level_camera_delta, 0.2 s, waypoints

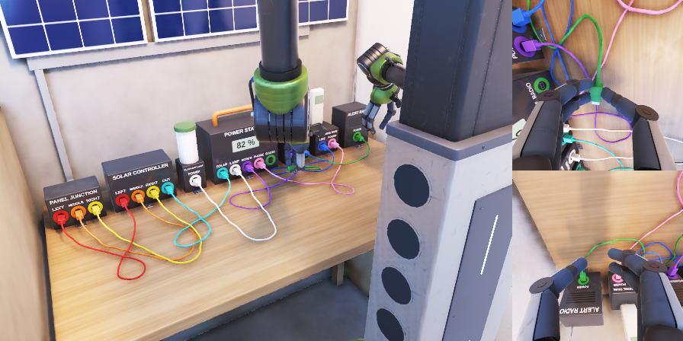R 364 451 1181, -8 99 15, -88 0 -48, 30, tips 0 -24 146, 12 23 147, -12 23 147. L 91 512 1040, -6 96 29, 22 29 -93, 10, tips 0 12 143, 12 -14 146, -12 -15 146. Base. Camera 584, -2 45 89, 100 4 0

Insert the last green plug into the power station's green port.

R500500500500500500501t500500500i500500500m500500500 L489503519501543510490t500465477i500535479m500536479 B500500500
